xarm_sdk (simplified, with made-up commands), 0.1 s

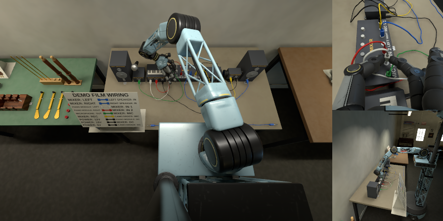R 725 136 114, -15 -75 -64, -98 18 1, 8, tips 0 -18 175, 30 106 171, 0 13 178, -30 106 172. Base. Head 0 69. Camera -4 203 1107, 36 0 -93, 0 -100 0
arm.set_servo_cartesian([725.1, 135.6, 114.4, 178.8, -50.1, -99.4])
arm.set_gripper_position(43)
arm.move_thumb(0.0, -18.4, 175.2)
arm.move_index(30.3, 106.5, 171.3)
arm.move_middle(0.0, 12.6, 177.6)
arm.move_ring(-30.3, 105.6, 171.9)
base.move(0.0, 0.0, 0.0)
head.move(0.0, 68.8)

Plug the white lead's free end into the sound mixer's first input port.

arm.set_servo_cartesian([725.7, 135.6, 105.0, 179.0, -50.0, -99.5])
arm.set_gripper_position(0)
arm.move_thumb(0.0, -4.9, 169.9)
arm.move_index(30.3, 107.2, 171.0)
arm.move_middle(0.0, -7.8, 168.3)
arm.move_ring(-30.3, 107.4, 170.7)
head.move(0.0, 68.6)
